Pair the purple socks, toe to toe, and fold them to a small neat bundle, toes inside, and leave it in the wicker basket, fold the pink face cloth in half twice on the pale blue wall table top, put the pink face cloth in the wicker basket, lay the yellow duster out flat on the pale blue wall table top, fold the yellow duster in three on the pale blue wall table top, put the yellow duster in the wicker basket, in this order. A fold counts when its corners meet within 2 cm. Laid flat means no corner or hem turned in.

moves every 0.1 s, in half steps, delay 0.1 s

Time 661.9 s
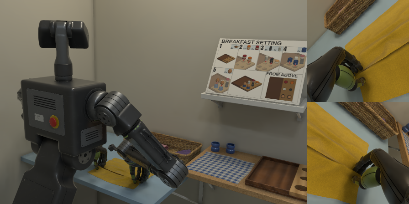C515 R485684577499600500559501581007t515535625i521557625m504557625r487549622l472554609e521634498 L436683613501600501441501419017t515476624i521445626m504444625r488447622l472446610e349617617

Rt500506500i500495500m500496501l501495500 Li500506500m500505500r500505500
Rt500506500i500495500m500495500 L497504497i500506499m500505500
Rt500508499i500494499m500495500 Li500505499m500505500
Rt500503499i500493498m500494500 Lt500495500i500501500m500500501
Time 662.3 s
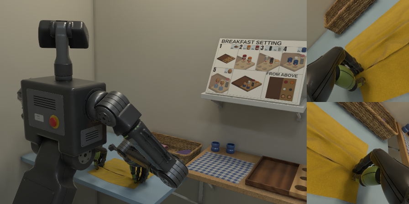C515 R485684577499600500559501581001t515537626i521553626m504553626r487547621l473549609e521634498 L436683613501600501441501419011t515476624i521451625m504450625r488452622l472451610e349617617

Rt501511497i499493498m500497499 Lt501482497i499506498m500502499
Rt503525491i498487495m500494497 Lt503469490i498513494m501505497
Rt505538483i497481492m501492495 Lt504463485i498518491m501509495
Rt506541479i497479490m501490494 Li497518491m501509496
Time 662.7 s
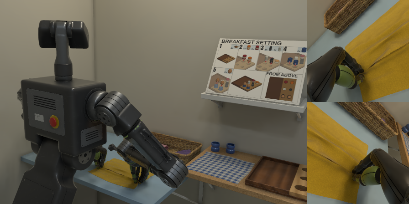C515 R485684577499600500559500581000t514538626i522550626m504551626r487547621l473548609e521634498 L436684613501600501441501419000t516467624i522454624m505453624r488453622l472451610e349617617

Rt506541479i497479490 Lt504467485
Rm501489494 Lt504466484m500510495
Rt506540480 Lm499510495
hold
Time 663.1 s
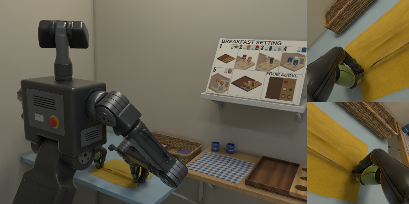C515 R485684577499600500559501581000t514540625i522550626m506551626r487547621l473548609e521634498 L436684613501600501441501419000t515467624i522453625m505454625r488453622l472451610e349617617

hold
Lt504465484
hold
R501496501 L501494501
R505482507499500499500 L504482504
R506468511 L508470510500498500500
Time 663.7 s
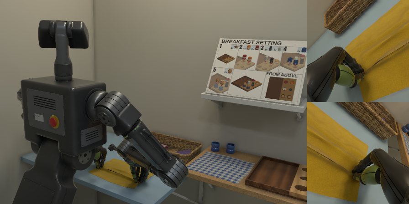C515 R486684577499600499559501581000t514540625i522551626m507552626r487547621l473548609e521634499 L436683613501600501441501419000t515466624i522453625m505453625r488453622l472451610e349616618

R508460512 L508462512
R509460514501498499500 L509458514
R509462514 L510460512499500501500
R506472511 L508472510
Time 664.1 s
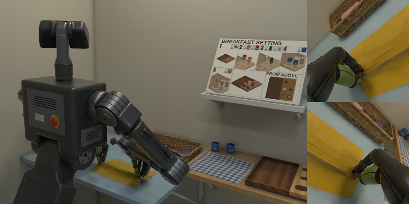C515 R487677580500600499558500581000t514540625i522551626m507552626r487547621l473548609e523632501 L438676616501600501442501419000t515466624i522452625m505454625r488453622l472451610e350614619

hold
hold
hold
hold
R508484510499500501500 L506484508499498501500
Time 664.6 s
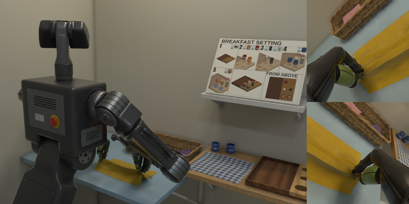C515 R488673582500600500558500581000t514540625i522551626m507552626r487547621l473548609e523631503 L439673617500600500442500419000t515466624i522452625m505454625r488453622l472451610e351613620

R515470522496498504500 L515470519497498503500
R521464536493498505500e514478535 L524462533494498503500
R526468543492498506500e513476542 L527466541490498505500
R531482550490500508500 L532480548489500506500
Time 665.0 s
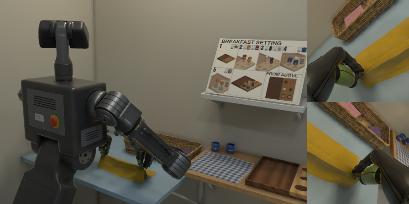C515 R492668588497600496557505582000t514540625i522551626m507552626r487547621l473548609e526627510 L443667623497600497443496418000t515466624i522452625m505454625r488453622l472451610e355609624

R532500551489500509500 L532498551488500508500e538484518
R531514550488500508500 L532514548488500508500e540490515
R529524545488500508500 L528524544488500508500
R523532537488500510500 L521532536488500508500
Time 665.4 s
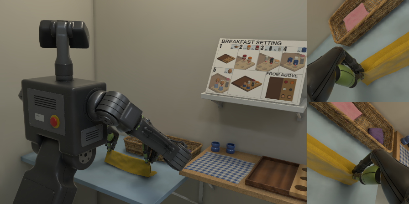C515 R499669598491599486557517581000t514540625i522551626m507552626r487547621l473548609e525625518 L450668633491599487444484419000t515466624i522452625m505454625r488453622l472451610e364608627

R518534527489500509500 L518532530489500506500
R512534519489500506500 L514532521490500508500
R509530514493500505500 L509530514492500506500
R508528510494500503500 L506530511493500505500
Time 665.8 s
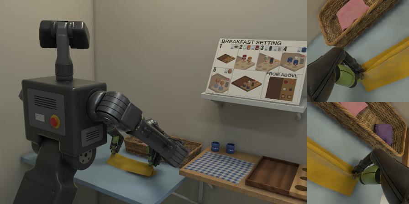C515 R502677604484596477555528579000t514540625i522551626m507552626r487547621l473548609e522626523 L453676639484596478445473421000t515465624i522452625m505454625r488453622l472451610e371610627

R505526507494500503500 L505526507
R503514503497500503500 L503514503499498501500
hold
R500498497 L499496499
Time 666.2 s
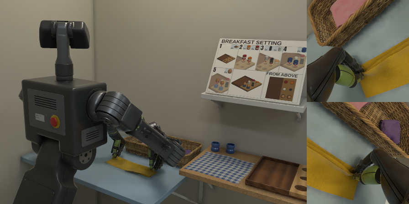C515 R504681606482595474554531578000t514540625i522551626m507552626r487547621l473548609e521626525 L454681641482595475446469422000t515465624i522452625m505454625r488453622l472451610e373611626

hold
hold
hold
R500496500t505534483i497482492m498491495r500503501l499503501 L500496500t504470486i497515492m499506496r499498500l499498500
R501494501t502512494i499502500m498504499r499514502l497512502 L501494501t502489495i499496500m499491500r499489501l498489501
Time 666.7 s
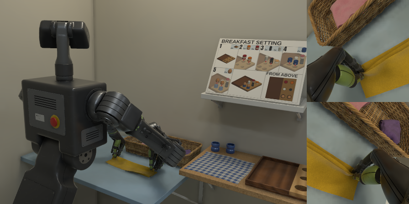C515 R503681606482595475554531578000t514540625i522551626m506552626r487548621l473549609e521626525 L454681641483595475446469422000t515465624i522452625m505453625r488452622l472451610e373611626

R503492503t501485499i500520500m498518500r499524501l498524501 L503492503t500511500i500478501m499477502r498471502l498477501
R503490503t502476500i500524500m500523501r500523500l500524500 L503490503t500521501i500475501m500468502r499470501l500475500
R503474503t501470500i499522498m500518499r501514499 L503474503t499525502i499479499m500476499r501481499
R503458503500498500500t500483500m500511499r501510499l501509499 L503458503500504500500t500513501i499487499m500489498r502493498l501491499
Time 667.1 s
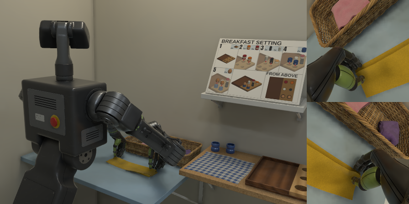C515 R504679607482595475554531578038t515520625i522574626m504574626r487573622l471575610e522625526 L455678642483595475446469421040t515481624i522428626m504423626r486422623l471425610e373610627

R500456500504488498500t500495499i499505499l501506499 L501456499501514496500t500504500l502494499
R498464496507476498500i500501500 L498464496503522494500
R497478492508470500500t500501500 L497478492502530491500e479484505
R495490490510468501500 L495490490502534491500
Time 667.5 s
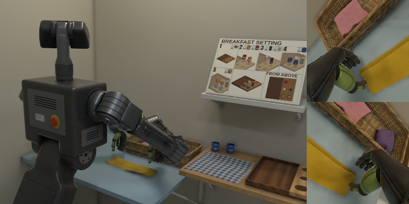C515 R504671607487596476542527587048t515515624i521578625m504578625r487578622l472580609e525622524 L455671642483596479433473431049t515485624i521422625m504421625r488421622l473419609e370606628

R495498487510466501500 L495496490504534490500
R495498487510466501500e519490476 L494498489504534490500
R495498487510466501500 L492498490502534491500
R497498489510466501500 L494498489502534491500
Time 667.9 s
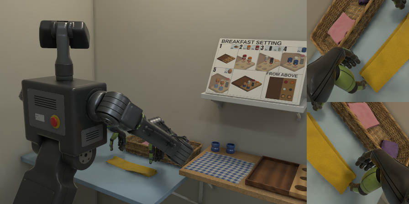C515 R503671605492598481518521596048t515515624i521578625m504578625r487578622l472581609e529621518 L454670640485598486416479451049t515485624i521422625m504421625r488421622l473419609e364605628

R497498489510466501500 L494498489504534490500
R494496489510466501500 L494498489504534490500
R495498487510468501500 L494496492504534490500
R497498489510468501500 L494496492504534490500
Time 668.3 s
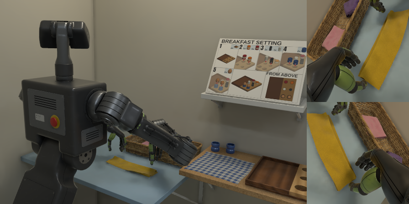C515 R503671603495599485495514599048t515515624i521578625m504578625r487578622l472581609e531620515 L453670639488599491405486471049t515485624i521422625m504421625r488421622l473419609e361605627

R497498489510466501500 L494498492502534491500
R497498489511466499500 L492498490502534491500
R497498489511468499500 L494496489504534490500
R495496487510466501500 L495496490504534490500e494494500
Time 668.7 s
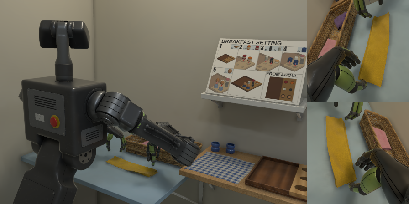C515 R502671601498600493470507595048t515515624i521578625m504578625r487578622l472581609e533619510 L452670637493600496400493497049t515485624i521422625m504421625r488421622l473419609e358604627

R497496489510466501500 L494498492502534491500
R498500490510468501500 L493500493502534491500
R498512490508470500500 L494510492502530491500
R498524490507474498500 L495524493504526493500
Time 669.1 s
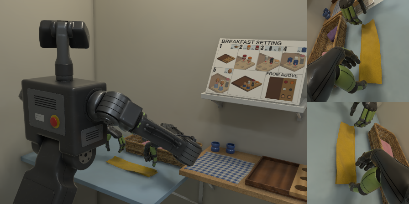C515 R501672599499600499447500585048t515515624i521578625m504578625r487578622l472581609e534617508 L451671636500600498403500523049t515485624i521422625m504421625r488421622l473419609e356604627

R498532493504484501500 L497532494501516496500
R498532496 L497530497
R499518499500500500500 L499518499
R499504499
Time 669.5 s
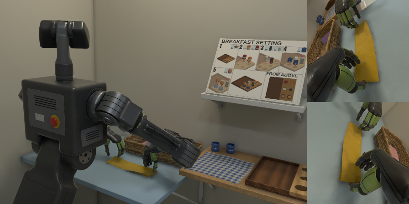C515 R501678599498600502439498579048t515515624i521578625m504578625r487578622l472581609e533619508 L450677635502600498405502532049t515485624i521422625m504421625r488421622l473419609e357608625

L500500497503500500500
L500498497
L499498499500500500500
hold
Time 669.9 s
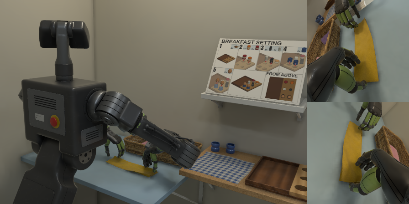C515 R501679599499600502439498579048t515515624i521578625m504578625r487578622l472581609e533620508 L450678635502600499405502532049t515485624i521422625m504421625r488421622l473419609e358608625

hold
L491496510
L481494521
L473492530
